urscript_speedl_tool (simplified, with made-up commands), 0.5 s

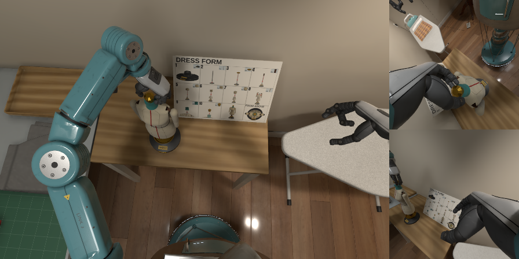R 342 613 217, -57 82 -6, -10 0 99, 37, tips 15 11 124, 15 82 125, 6 43 74. L -139 680 339, -37 92 8, -92 -38 13, 34, tips 15 -22 124, 24 -71 126, 7 -70 125. Base. Camera 1095, -1 95 33, 100 1 0

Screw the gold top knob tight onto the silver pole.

right: speedl(in_tool([0.000, 0.000, 0.000, 0.00, 0.00, 0.00]), a=5)
right: rq_move(158)
right: set_thumb([0.000, 0.000, 0.000])
right: set_index([0.000, 0.000, 0.000])
right: set_middle([0.000, 0.000, 0.000])
left: speedl(in_tool([-0.003, 0.001, 0.000, -0.05, 0.77, -1.88]), a=5)
left: rq_move(156)
left: set_thumb([0.000, 0.000, 0.000])
left: set_index([0.000, 0.000, 0.000])
left: set_middle([0.000, 0.000, 0.000])
set_base([0.000, 0.000, 0.000])
